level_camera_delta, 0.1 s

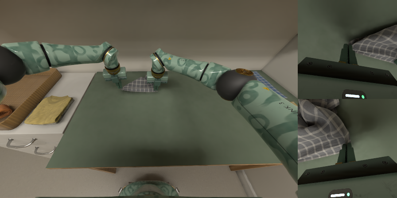R 44 433 449, -1 99 14, 100 1 1, 2. L -174 409 442, 0 99 12, 99 -1 15, 2. Base. Head 0 50. Camera 1253, 0 77 64, 100 0 0

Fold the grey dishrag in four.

R499480490500499499498 L503492494501504500499 B500500500
